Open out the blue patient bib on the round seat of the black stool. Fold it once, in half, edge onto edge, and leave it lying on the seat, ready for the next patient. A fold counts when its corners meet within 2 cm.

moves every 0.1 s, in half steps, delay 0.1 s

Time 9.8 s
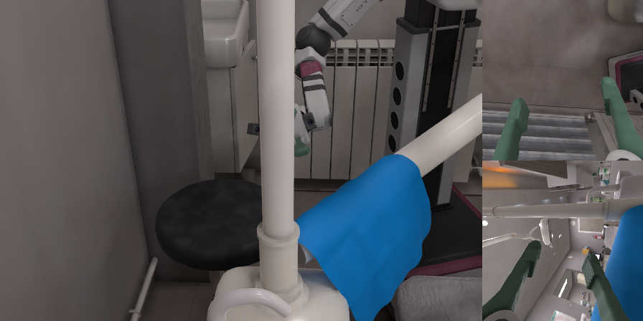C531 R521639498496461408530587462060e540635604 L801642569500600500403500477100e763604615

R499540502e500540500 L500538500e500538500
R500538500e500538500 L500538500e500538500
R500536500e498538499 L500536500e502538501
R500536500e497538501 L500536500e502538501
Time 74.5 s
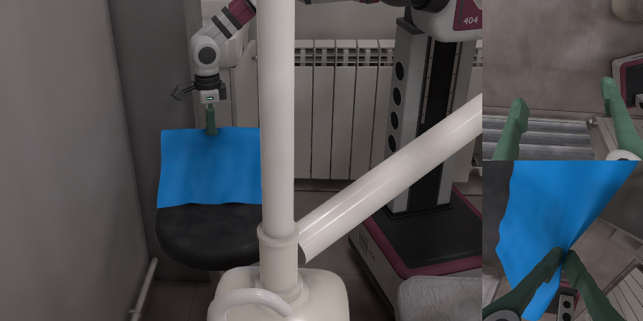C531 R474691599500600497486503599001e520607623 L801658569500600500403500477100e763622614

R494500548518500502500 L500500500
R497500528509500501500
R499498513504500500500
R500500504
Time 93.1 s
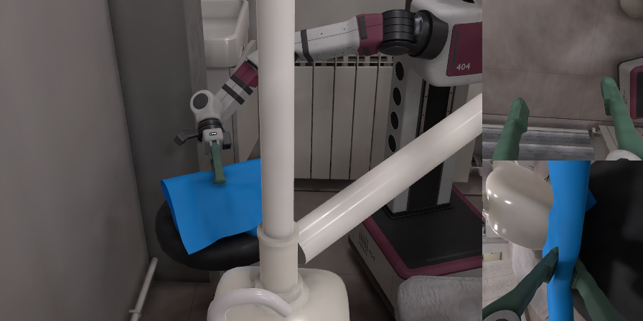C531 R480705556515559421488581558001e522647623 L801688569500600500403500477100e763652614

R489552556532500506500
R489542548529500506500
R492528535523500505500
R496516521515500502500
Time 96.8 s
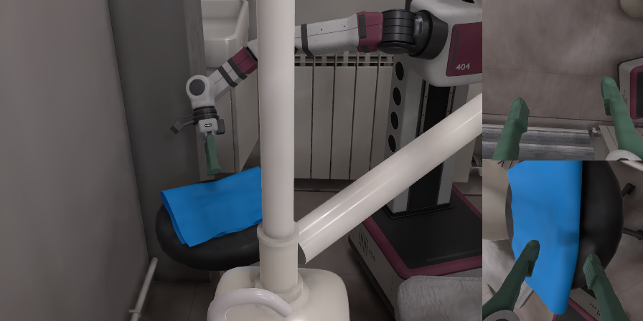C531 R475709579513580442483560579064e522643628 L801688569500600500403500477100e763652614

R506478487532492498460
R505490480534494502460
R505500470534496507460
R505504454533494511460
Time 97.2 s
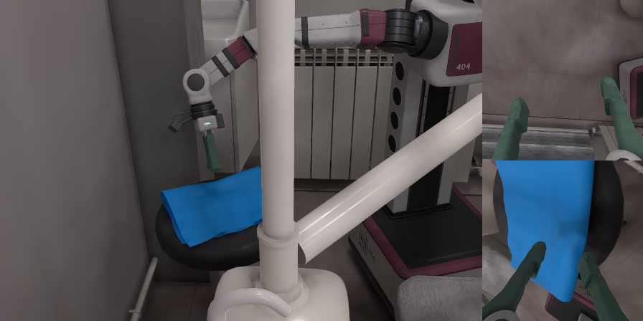C531 R476705575515592463479540589043e520635620 L801688569500600500403500477100e763652614

R507506436531494519461
R507508424525494525500
R506508422518494528500
R497506421511496532500
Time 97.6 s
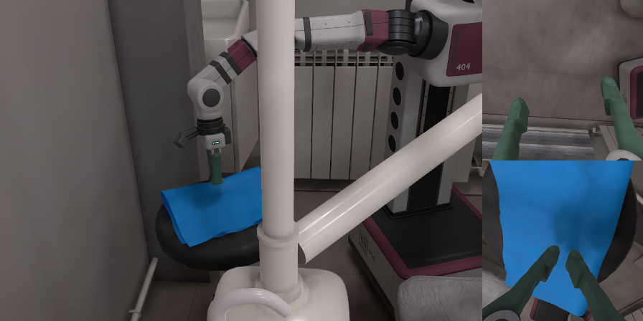C531 R477707561501599483471516594007e519631608 L801688569500600500403500477100e763652615

R492506422504496535500
R485506422497494536500
R481508425492494535500
R479508428491496534500
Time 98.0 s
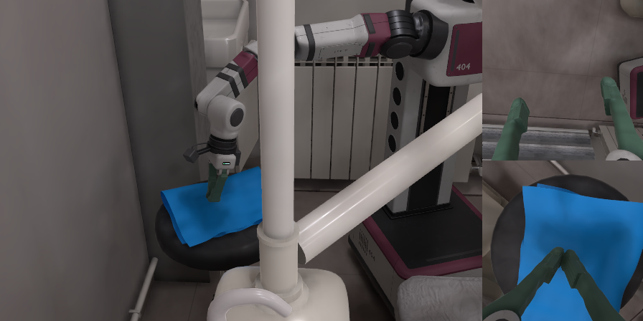C531 R475708543476596484464507593000e520634599 L801688569500600500403500477100e763652614

R477508431488496535500
R476508436488496535500
R477510441486496534500
R477510446483496532500
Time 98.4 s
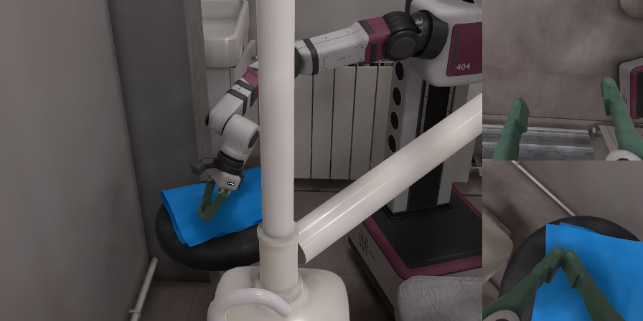C531 R470710528453585475460505592000e521642592 L801688569500600500403500477100e763652614

R480510452481498531500
R483508466483498524500
R489506479486498515500
R494504491493500507500
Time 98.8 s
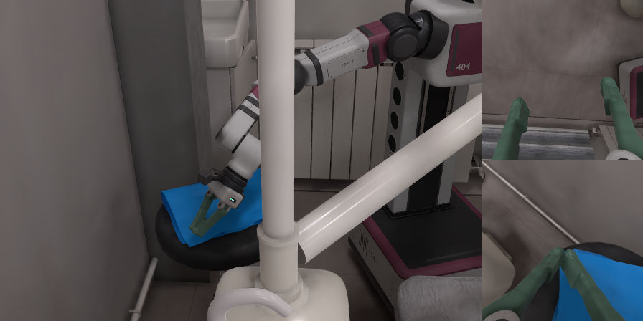C531 R466712518439570463457509590000e523650588 L801688569500600500403500477100e763652615

R498502499498500503500
hold
hold
hold
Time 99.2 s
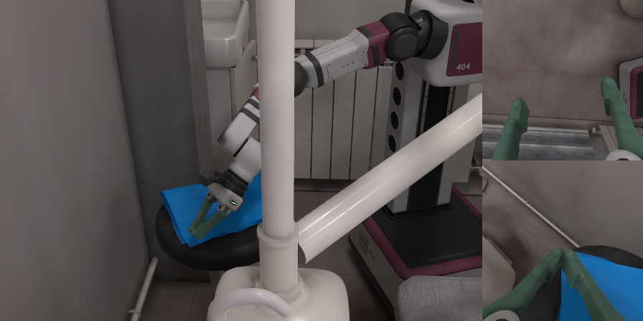C531 R466712517437568462457510590000e524651588 L801688569500600500403500477100e763652614

hold
R499512502
R499524502
R499528502
R500526500
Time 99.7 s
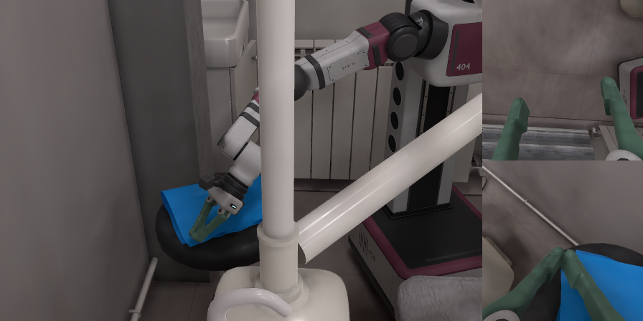C531 R466715518437568462457510590000e525653588 L801688569500600500403500477100e763652614

R500520500
R499514502
hold
R502506501
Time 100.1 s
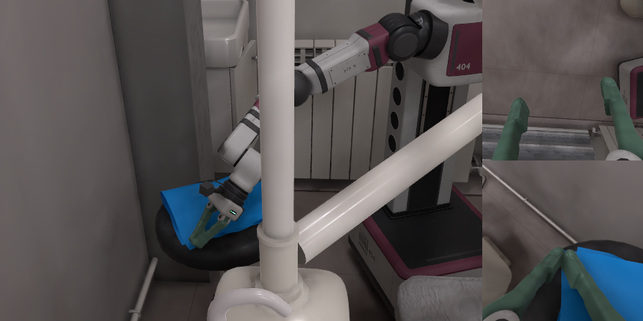C531 R466719518437568462457510590000e526657587 L801689569500600500403500477100e763652614

R500506500
hold
hold
R496506502
R493506503
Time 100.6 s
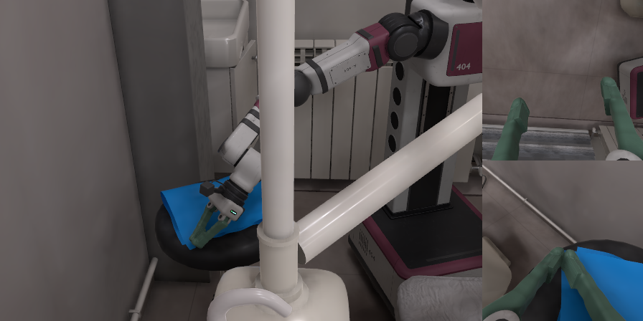C531 R466719518437567462457510590000e526657587 L802689569500600500403500477100e763652614

R492506505
R491506506
R489506507
R491506506
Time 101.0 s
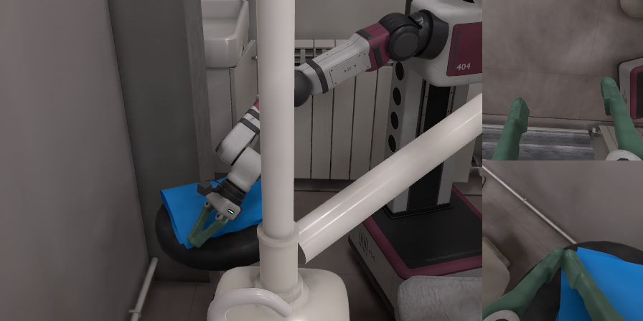C531 R464719519437568462457510590000e526657586 L802689569500600500403500477100e763652614

R495506504
hold
hold
hold
R497506508
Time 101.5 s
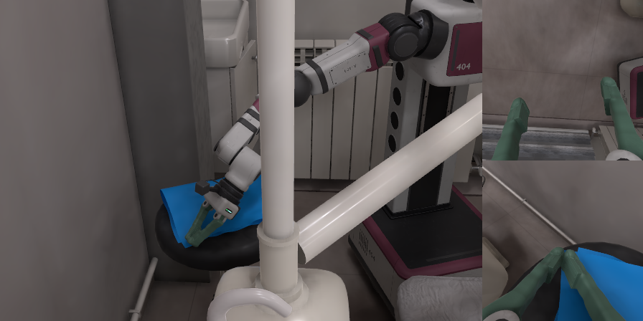C531 R463719519437567462457510590000e526657586 L801689569500600500403500477100e763652614

R494506513
R492506521
R490506524
R491506523
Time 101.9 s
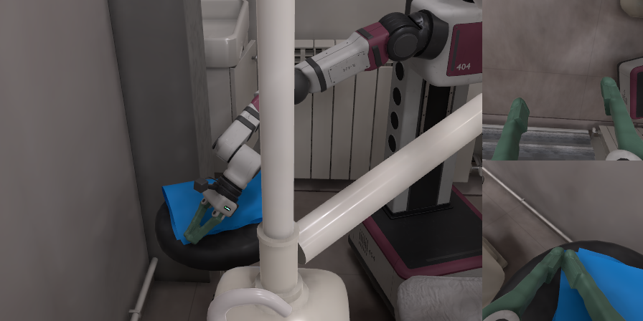C531 R462719522437567462457510590000e525656588 L801689569500600500403500477100e763652614

R493504519
R495494511
R498482503
R502466501
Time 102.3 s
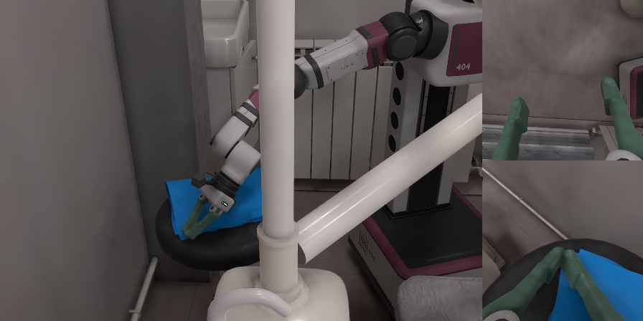C531 R461718525437568462457510590000e524654591 L801688569500600500403500477100e763652614

R508460503
R506474501
hold
hold
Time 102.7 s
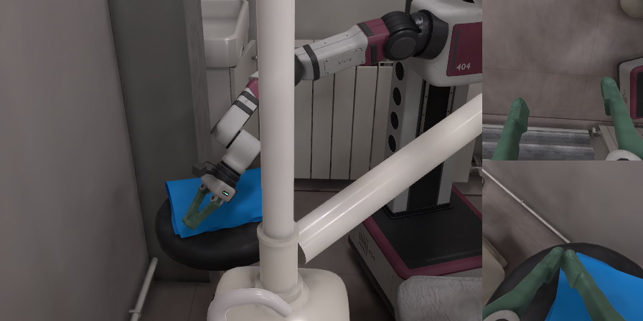C531 R462711526437568462457510590000e522648594 L801689569500600500403500477100e763652614

R500500500
hold
R501498503500500500540
R502498508499506494540
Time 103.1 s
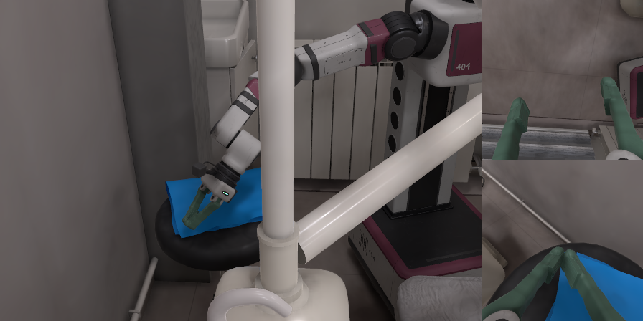C531 R462711526437568462457510590000e522648594 L801688569500600500403500477100e763652614

R502494515499512490540
R505490526498520485540
R507486535498526480540
R506486536499530478540
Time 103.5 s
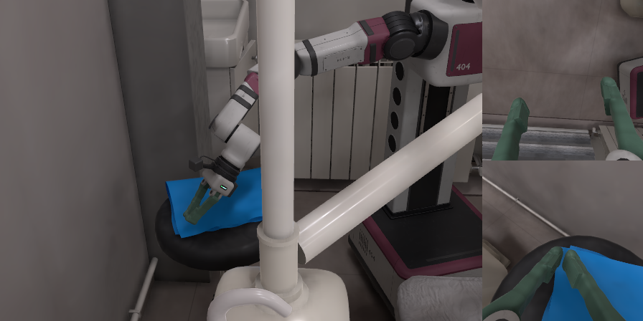C531 R463710530439573468469515594006e521644595 L801688569500600500403500477100e763652614

R506486536499532478540
R506488536498532480540
R506488536497530482540
R506490536497530482540
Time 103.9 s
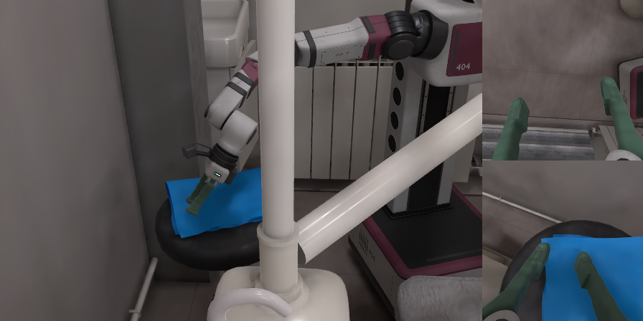C531 R464707538446582481495519598041e520638596 L801688569500600500403500477100e763652614

R506490536497532482540
R505492538497532482535
R505494538499532483500
R506494536499532483500
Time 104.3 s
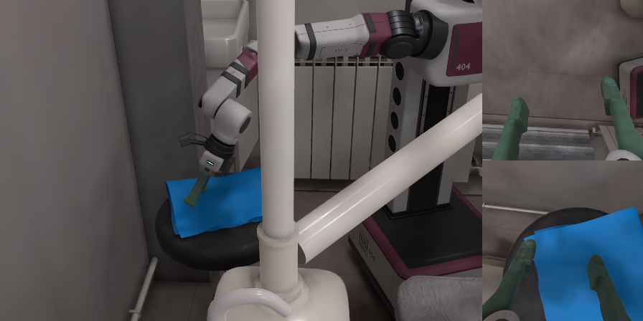C531 R465705547454588491522521595077e520632597 L801688569500600500403500477100e763652614

R506496536496532483500
R506498536496534483500
R507500537498534485500
R507500537498532485500
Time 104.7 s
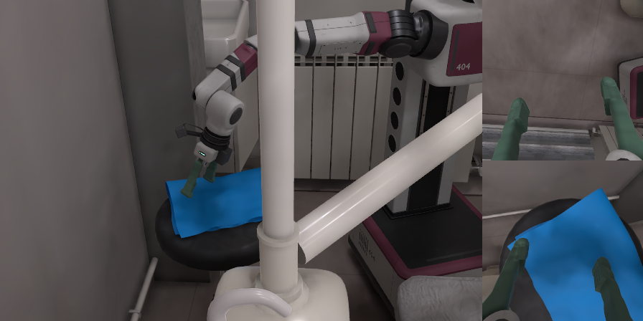C531 R466704555465594499548519586090e520630598 L801688569500600500403500477100e763652614

R507502537496532483500
R506504539495532485500
R506506539495532485500
R506508539495534485500
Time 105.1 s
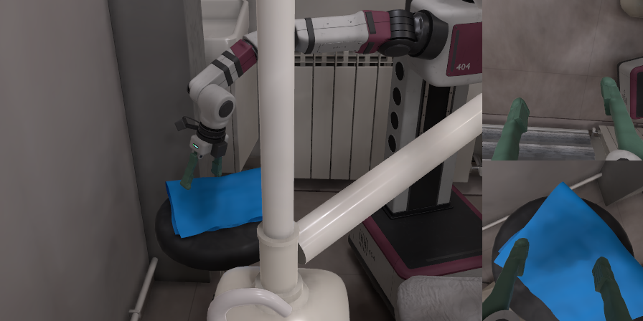C531 R468705563476597504569514571090e520629600 L801688569500600500403500477100e763652614

R507510537495534485500
R507510537495532485500
R508512540495532485500
R508512540494534487500
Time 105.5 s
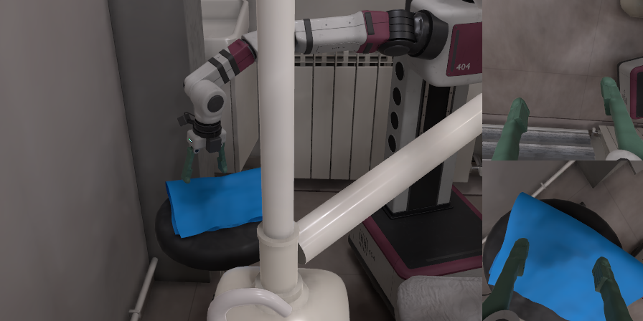C531 R469707572489599504586508550090e519631604 L801688569500600500403500477100e763652614

R507512537494532487500
R504510531495526490500
R504510521495518492500
R503504511498510496500
